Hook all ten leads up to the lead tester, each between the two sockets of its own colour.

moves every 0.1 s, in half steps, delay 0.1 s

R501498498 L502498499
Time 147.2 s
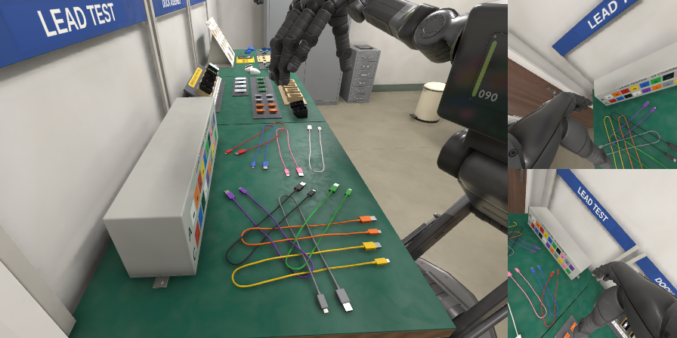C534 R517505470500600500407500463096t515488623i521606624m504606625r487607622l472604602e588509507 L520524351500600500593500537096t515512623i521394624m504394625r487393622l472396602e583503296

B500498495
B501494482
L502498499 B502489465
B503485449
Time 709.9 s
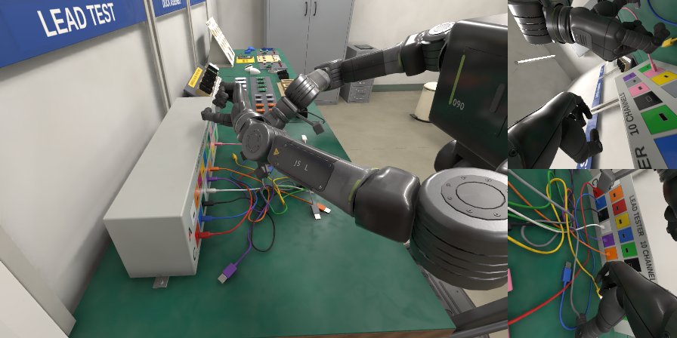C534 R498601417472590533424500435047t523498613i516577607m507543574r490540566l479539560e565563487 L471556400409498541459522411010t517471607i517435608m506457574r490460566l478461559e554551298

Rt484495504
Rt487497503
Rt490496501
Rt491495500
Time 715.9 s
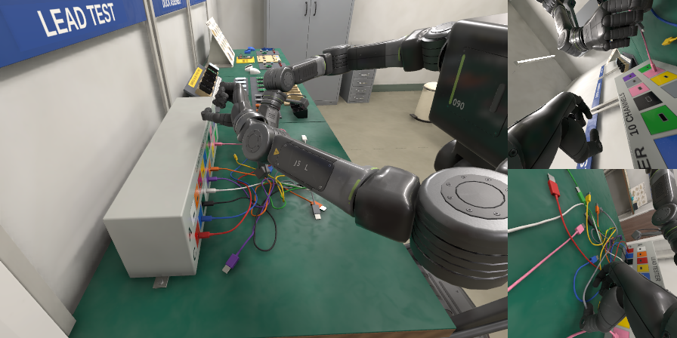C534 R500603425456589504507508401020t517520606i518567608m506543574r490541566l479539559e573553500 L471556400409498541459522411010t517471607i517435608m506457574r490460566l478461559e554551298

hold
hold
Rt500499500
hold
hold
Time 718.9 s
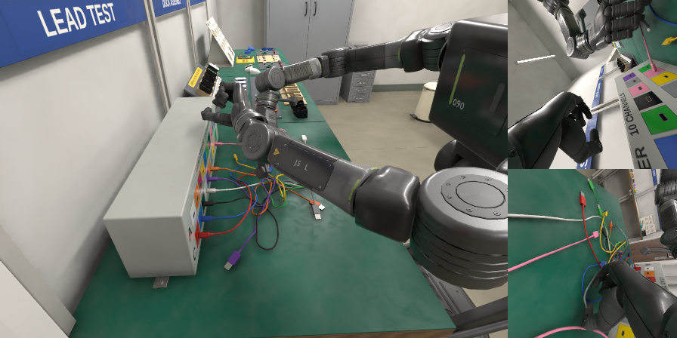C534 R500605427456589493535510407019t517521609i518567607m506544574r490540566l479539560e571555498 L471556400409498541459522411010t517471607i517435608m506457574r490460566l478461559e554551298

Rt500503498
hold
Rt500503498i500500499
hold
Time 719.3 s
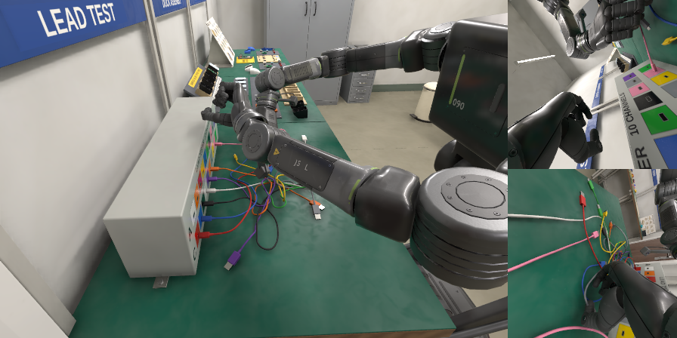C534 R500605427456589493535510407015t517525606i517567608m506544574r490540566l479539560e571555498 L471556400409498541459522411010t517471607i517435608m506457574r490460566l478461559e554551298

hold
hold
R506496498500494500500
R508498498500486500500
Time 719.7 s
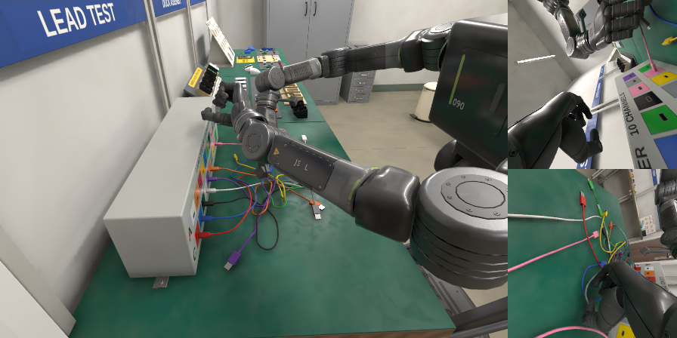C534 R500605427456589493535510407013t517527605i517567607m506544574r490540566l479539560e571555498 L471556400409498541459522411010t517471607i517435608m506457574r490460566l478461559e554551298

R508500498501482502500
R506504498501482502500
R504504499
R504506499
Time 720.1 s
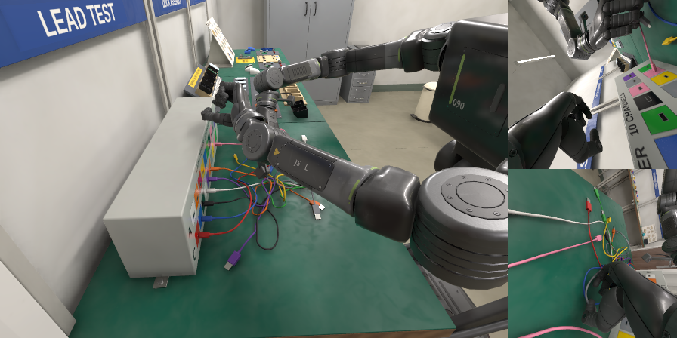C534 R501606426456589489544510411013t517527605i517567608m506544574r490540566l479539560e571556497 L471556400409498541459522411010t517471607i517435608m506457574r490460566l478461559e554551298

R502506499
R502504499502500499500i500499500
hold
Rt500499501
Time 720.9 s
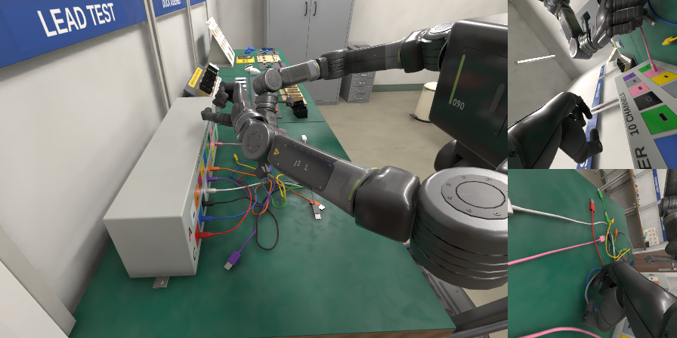C534 R502607426457589489545511412013t517527606i517566608m506544574r490540566l479539560e570556497 L471556400409498541459522411010t517471607i517435608m506457574r490460566l478461559e554551298

R504480499t500504500i500495500
R504474499498506499500
R506476498493512498500i500497500
R506476498491516498500t500499500e510488514
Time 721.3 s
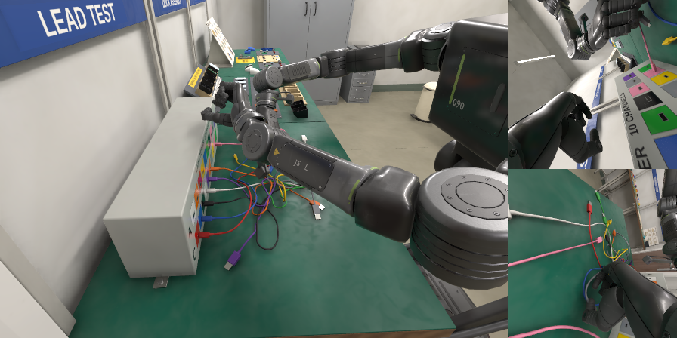C534 R502605426457589489545511411010t517529606i518563608m506544574r490540566l479539560e571555497 L471556400409498541459522411010t517471607i517435608m506457574r490460566l478461559e554551298

R508478500493516498500t501509496i502489495m500500498r500500498l500500498
R506476498493518498500t502519490i504481488m500500497r500500497
R508478498493518496500t503520490i504482489m500500497l501500497
R508478498493516496500t499493503i498510505m500500502r500500502l500500501
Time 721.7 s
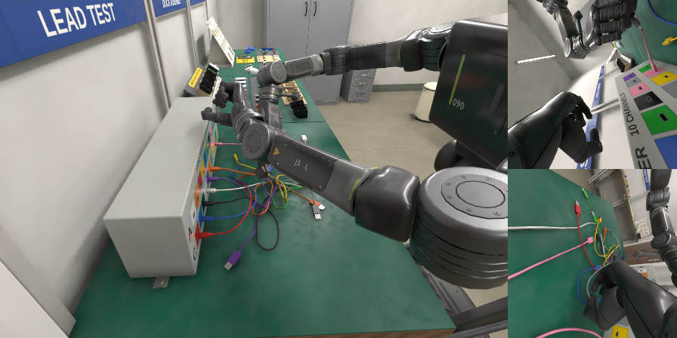C534 R503601426457590489534505406000t518539602i520552603m507544572r491540564l478539558e573553500 L471556400409498541459522411010t517471607i517435608m506457574r490460566l478461559e554551298

R506482498493514498500t499490505m500500502r500500502l500500502
Rt499488506
Rt499491504m500500501r499500501
Rt500495502
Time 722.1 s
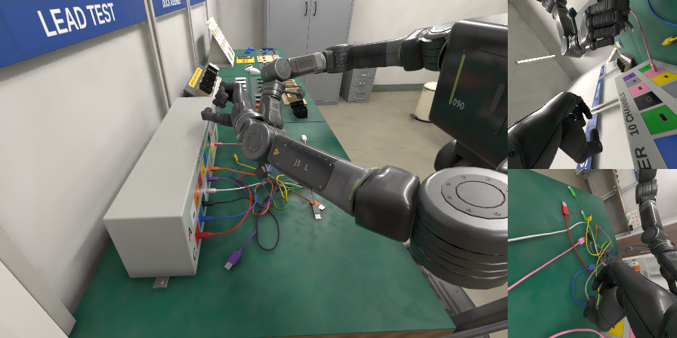C534 R504598427458590489525500403006t517531607i518561607m507544573r491540565l479539559e575552502 L471556400409498541459522411010t517471607i517435608m506457574r490460566l478461559e554551298

Rt500498500
Rt501501499
hold
Rt500502499
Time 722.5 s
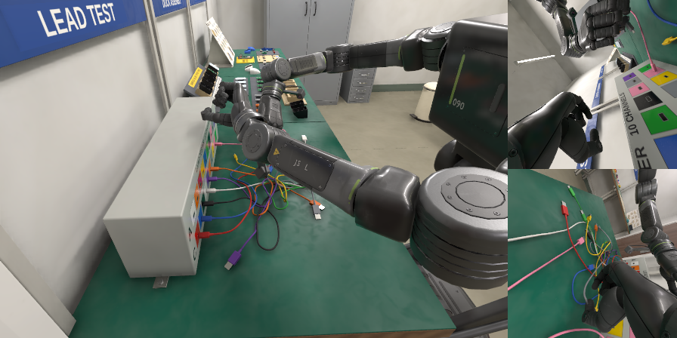C534 R504598426458590489525500403010t517527608i518561608m507544574r490540566l478539560e575553502 L471556400409498541459522411010t517471607i517435608m506457574r490460566l478461559e554551298

Rt500502499
Rt500503499
hold
Rt500502499
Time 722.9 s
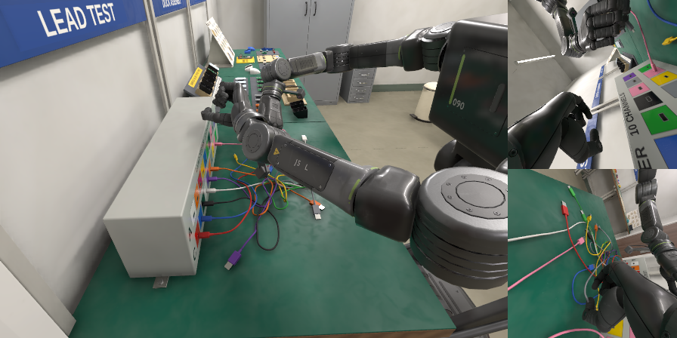C534 R504598426458590489525500403008t518530607i518561608m507544574r490540566l478539560e575553502 L471556400409498541459522411010t517471607i517435608m506457574r490460566l478461559e554551298

hold
hold
hold
R508496506500502500500t500500499 L508500498498494494500
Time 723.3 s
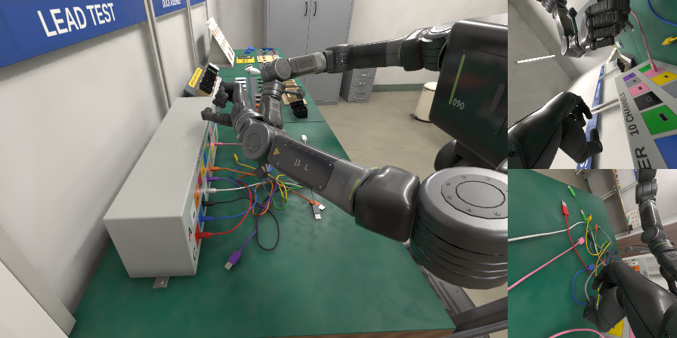C534 R504598426458590489525500403005t518532606i518561608m507544574r490540566l478539560e575553502 L471556400409498541459522411010t517471607i517435608m506457574r490460566l478461559e554551298

R513496515500504500500 L516504497494488487500
R517496520500504500500t499500499 L525508499490484482500
R517498520500504500500 L529510498489480478500
R515498521500504500500 L530512495488478474500
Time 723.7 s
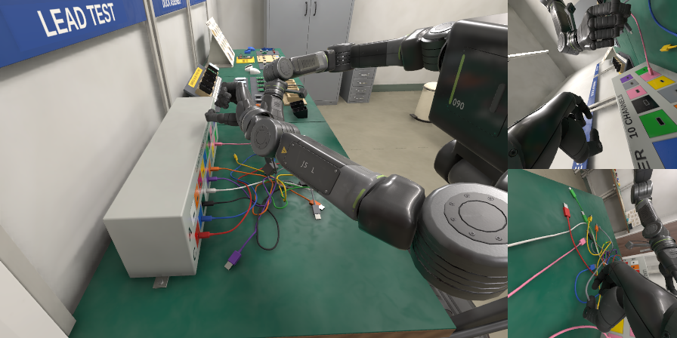C534 R505597429457590490523500403005t518533605i518561608m507544574r490540566l478539560e578552504 L473557400407506535467522408010t517471607i517435608m506457574r490460566l478461559e556558297

R515498521500504500500 L529512491487476472500
R515496521500504500500 L529510491487474472500
R516498518500504500500 L529512493488474474500
R516498518500504500500t501499500 L529512493488474474500
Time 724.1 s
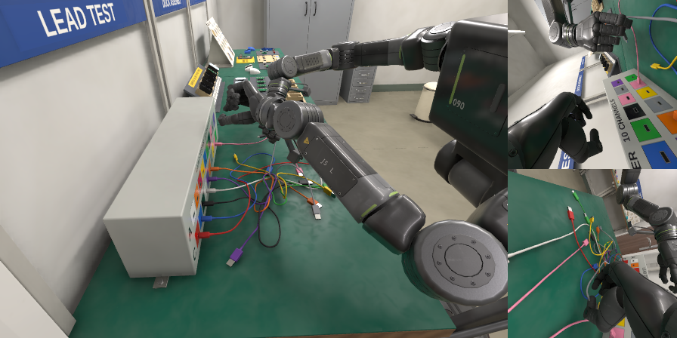C534 R508597433457590491520500402005t517533605i518561608m507544574r490540566l478539560e582551507 L479561398405526519485518403010t517471607i517435608m506457574r490460566l478461559e561574304

R513498517 L527512494486474473500
R509496510500502500500 L527514494487474472500
L527514494490474474500
L528514496492474473500
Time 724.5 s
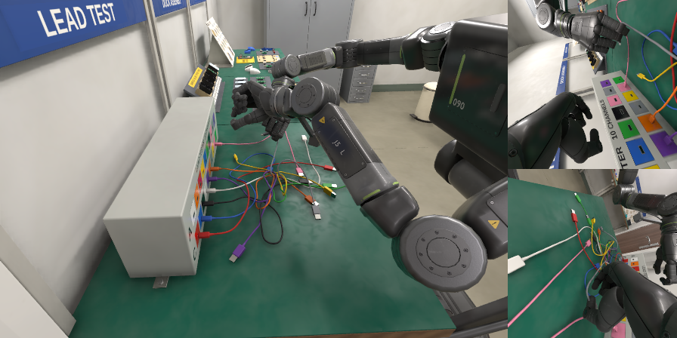C534 R510597437457590492518500402005t518533605i518561608m507544574r490540566l478539560e585550509 L484564396410544499506510401010t517471607i517435608m506457574r490460566l478461559e561577311

R502498499 L529514498496472474500
L526516503503472474500
L524518503510472476500
L521518506513472479500
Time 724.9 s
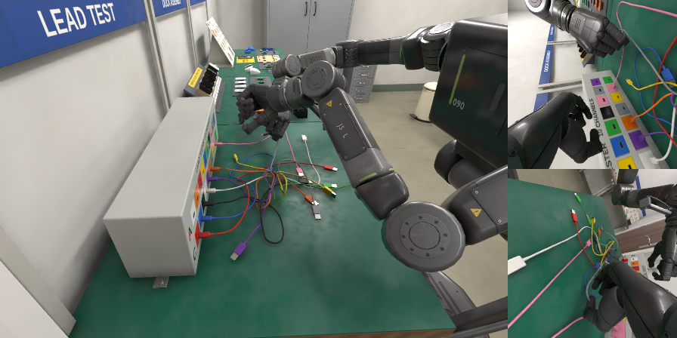C534 R510597437457590492518500402005t518533605i518561608m507544574r490540566l478539560e585550509 L489568396421559483525505403010t517471607i517435608m506457574r490460566l478461559e560577319

L519518507515470481500
Rt499499500 L517518507518470482500
L517518509520472483500
L517520509520472483500e509512531
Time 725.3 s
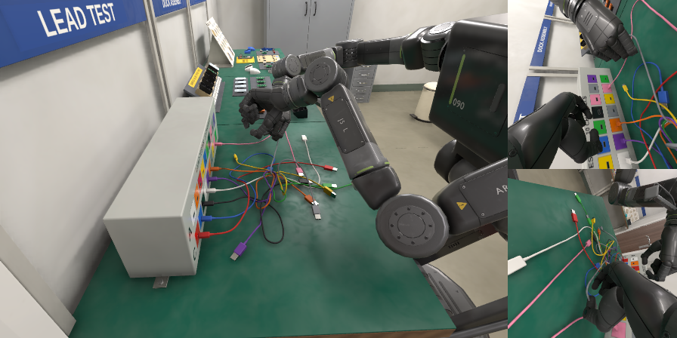C534 R510597437457590492518500402005t518532605i518561608m507544574r490540566l478539560e585550509 L493573397435572475545510411010t517471607i517435608m506457574r490460566l478461559e561580327

L517518507520472483500e500500521
L517518507518472482500e495492512
Rt500499500 L517518507518472482500e493488511
L517518509518472482500e492488509
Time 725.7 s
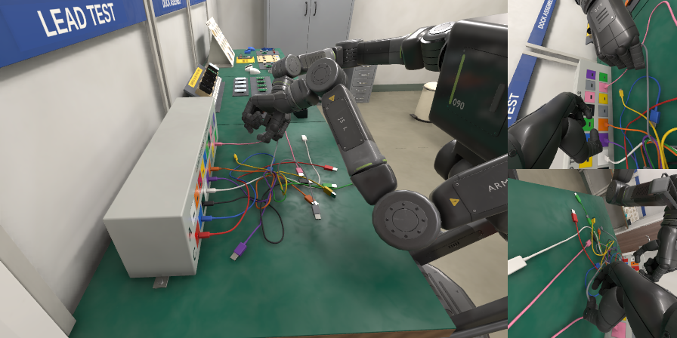C534 R510597437457590492518500402006t517532605i518561608m507544574r490540566l478539560e585550509 L497578399449582474563515424010t517471607i517435608m506457574r490460566l478461559e562581331

Rt501499501 L517518509520472483500e492490509
L517518507520472483500e494490508
L517518507519470482500e494490508
Rt500499500 L517518507518472482500e494488508
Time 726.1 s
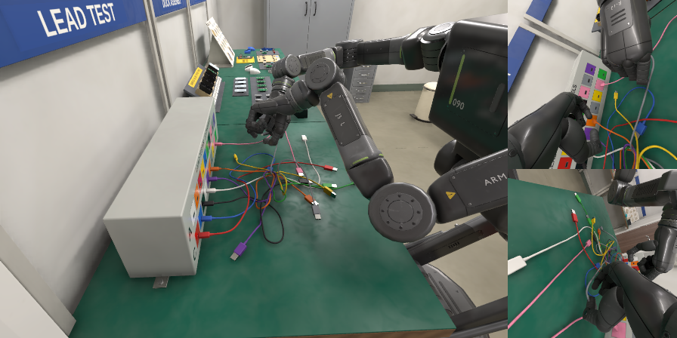C534 R510598437457590492518500402006t518531605i518561608m507544574r490540566l478539560e585550509 L501582401464590477578515439010t517471607i517435608m506457574r490460566l478461559e560579332

L517518507518472484500e494490506
L519518507520472483500e495492506
L519520507519472482500e495494506
L517518507519472482500e496492507
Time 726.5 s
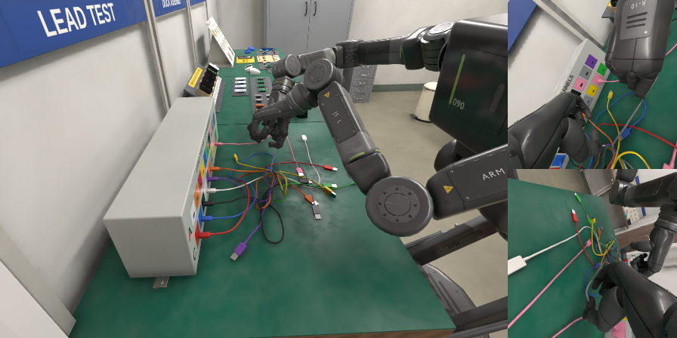C534 R510598437457590492518500402006t518531605i518561608m507544574r490540566l478539560e585550509 L504587403479596484590512458010t517471607i517435608m506457574r490460566l478461559e559577333

L517518509518472482500e495492506
L517516507516474485500e495492504
L516514506517476487500e496492499
L511510503514482490500e495492497
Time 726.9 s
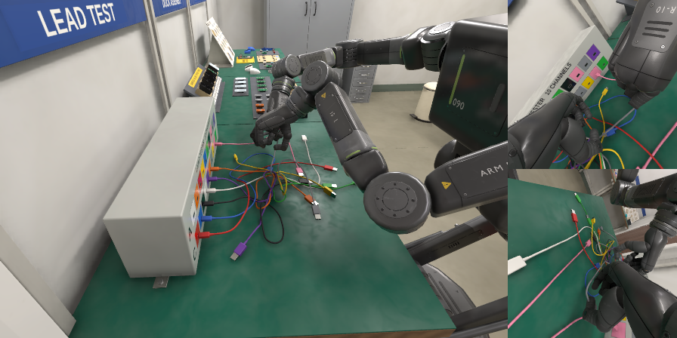C534 R510598437457590492518500402007t518531605i518561608m507544574r490540566l478539560e585550509 L508591405494600493597505477010t517471607i517435608m506457574r490460566l478461559e559576334

L509508502508488491500e496494499
Rt499499499 L506504500505494494500e498496501
hold
Rt499499500
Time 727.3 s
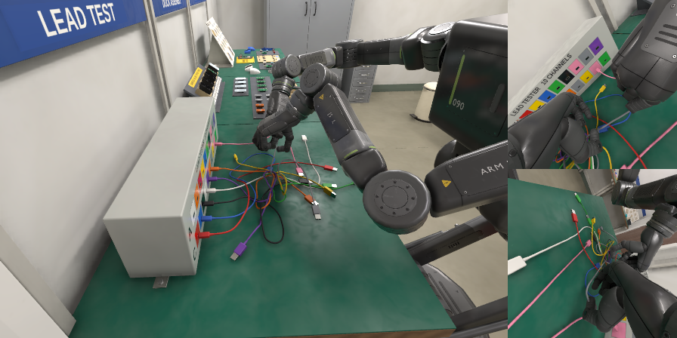C534 R510598437457590492518500402007t518531605i518561608m507544574r490540566l478539560e585550509 L510593406500600500599500487010t517471607i517435608m506457574r490460566l478461559e558575334

Rt500499501
hold
hold
hold
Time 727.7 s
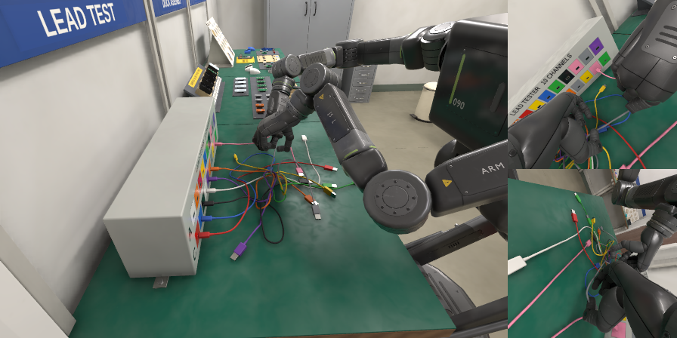C534 R510597437457590492518500402007t517530605i518561608m507544574r490540566l478539560e585550509 L510593406500600500599500487010t517471607i517435608m506457574r490460566l478461559e558575333

L502512501e497496497
L506528505e495494491
Rt500499500 L506534505e495494489
L505528503e497496490
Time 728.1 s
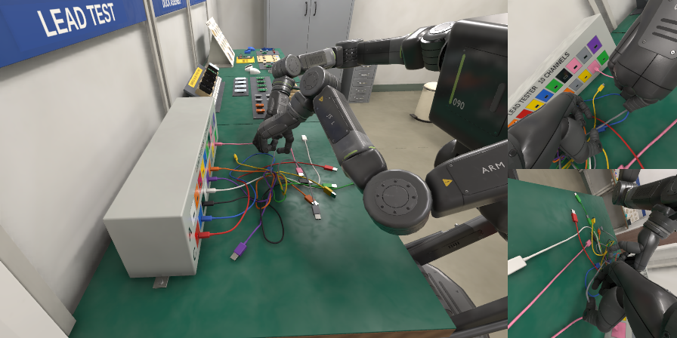C534 R510598437457590492518500402007t517530605i518561608m507544574r490540566l478539560e585550509 L510596407500600500599500487010t517471607i517435608m506457574r490460566l478461559e558574333

L504522501e498496492
L504518499e496494495
L502510499
Rt501499500
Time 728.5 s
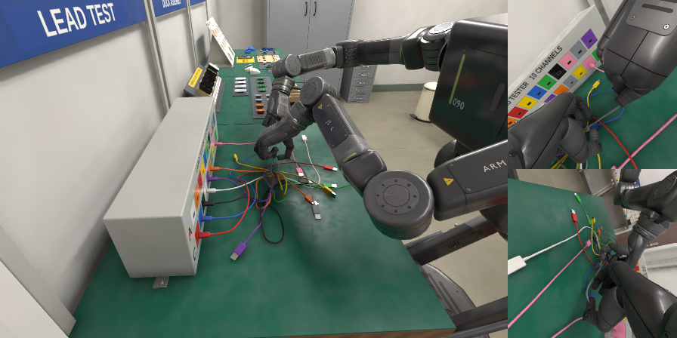C534 R510597437457590492518500402008t517530605i518561608m507544574r490540566l478539560e585550509 L511601408500600500599500487010t517471607i517435608m506457574r490460566l478461559e557574330

hold
hold
hold
Lt500496500i500505500
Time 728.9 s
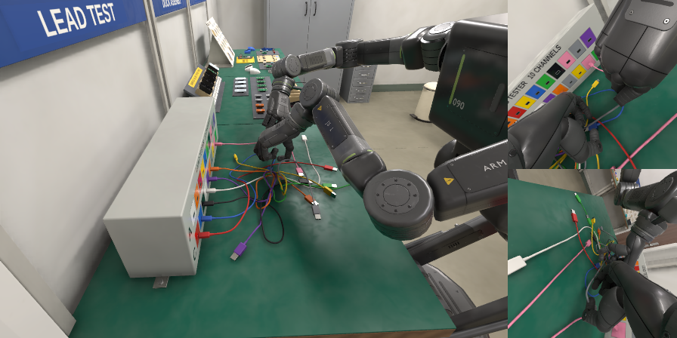C534 R510597437457590492518500402008t518530605i518561608m507544574r490540566l478539560e585550509 L511602408500600500599500487010t517471607i517435608m506457574r490460566l478461559e557573330

hold
Rt500499500 Lt500496500i501505500
Li501505500
Lt500498500i501505500
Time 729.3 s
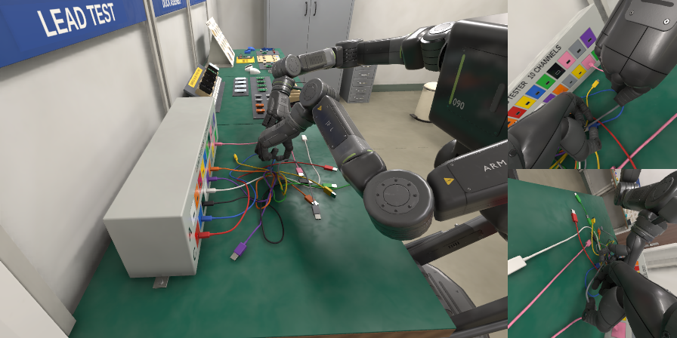C534 R510597437457590492518500402008t518530605i518561608m507544574r490540566l478539560e585550509 L511602408500600500599500487004t517467607i518440608m506457574r490460566l478461559e557573330

Rt500499501 Lt500498500i500505500
Lt500497500i500505500
Lt500497500i500505500
Lt500497500i501505499
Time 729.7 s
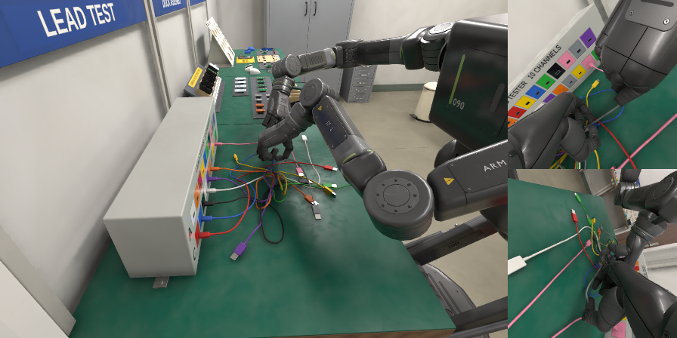C534 R510597437457590492518500402008t518529606i518561608m507544574r490540566l478539560e585550509 L511602408500600500599500487000t517464607i519446608m506457574r490460566l478461559e557573330

Rt500499500 Lt500497499i501505498
Lt500495499i501506498
Lt500498499i500503498
Lt501492496i502508495m500500499r500499499
Rt500499500 Lt502485490i504514489m500500497r500500497l501500498
